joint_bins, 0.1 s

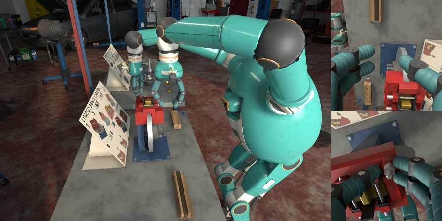R joints 127 46 -86 70 110 -93 154, 579 -85 293, 1 1 -100, -22 -98 -1, 15, tips 0 -16 145, 12 16 146, -12 16 146. L joints 154 68 -111 101 -52 86 54, 460 169 363, 1 0 -100, 100 1 1, 30, tips 0 24 145, 12 -23 147, -12 -23 147. Torso joints 419. Base. Camera 525 795 686, -8 -87 -49, -100 9 -1

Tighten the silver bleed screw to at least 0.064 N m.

125 128 133 128 125 125 89 31 128 128 128 128 128 128 128 128 128 128 128 128 128 128 128 128 60 128 128 128 128 128 128 128 128 128 128 128 128 128
